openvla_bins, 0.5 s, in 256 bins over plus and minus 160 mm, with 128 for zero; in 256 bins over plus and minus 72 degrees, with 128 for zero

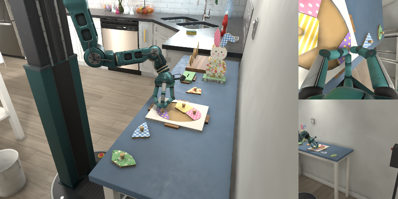R 60 26 927, -11 96 -24, -90 -20 -40, 8, tips 0 -9 148, 13 7 152, -11 6 150. Base. Camera 536, 1 -86 -51

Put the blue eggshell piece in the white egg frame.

89 136 65 131 160 144 41 128 119 131 132 130 128 123 130 130 128 128 128
